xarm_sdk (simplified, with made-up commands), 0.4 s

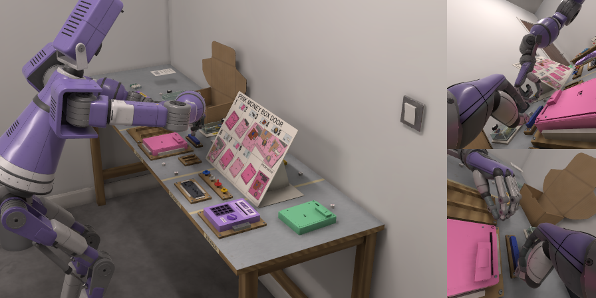R 587 77 48, 0 0 -100, 57 82 0, 0, tips 18 38 106, 20 52 108, 6 44 70, -10 41 61. L 541 180 70, 43 -57 -70, -42 56 -71, 11, tips 15 -34 125, 21 -59 126, 4 -60 125, -12 -60 122. Base. Camera -345 -2072 1122, 40 81 -44, 90 -45 0
right.set_servo_cartesian([587.3, 77.4, 47.9, 179.9, 0.0, 145.2])
right.set_gripper_position(0)
right.move_thumb(17.6, 38.3, 106.3)
right.move_index(19.7, 52.4, 107.7)
right.move_middle(6.4, 43.9, 69.5)
right.move_ring(-9.7, 40.8, 61.4)
left.set_servo_cartesian([541.0, 180.0, 69.8, -134.7, -0.1, -143.2])
left.set_gripper_position(94)
left.move_thumb(15.4, -33.8, 124.8)
left.move_index(20.7, -59.3, 125.8)
left.move_middle(4.0, -59.6, 125.2)
left.move_ring(-12.4, -60.1, 121.7)
base.move(0.0, 0.0, 0.0)

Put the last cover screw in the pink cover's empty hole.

right.set_servo_cartesian([511.9, 69.2, 58.6, 178.6, 0.0, 145.2])
right.move_thumb(17.6, 39.3, 105.6)
right.move_index(20.1, 49.6, 105.9)
right.move_middle(6.4, 43.9, 70.1)
right.move_ring(-9.7, 41.5, 62.0)
left.set_servo_cartesian([540.9, 179.8, 69.8, -134.7, -0.1, -143.2])
left.set_gripper_position(99)
left.move_thumb(15.3, -33.9, 124.8)
left.move_index(20.8, -60.0, 125.0)
left.move_ring(-12.4, -60.0, 121.7)
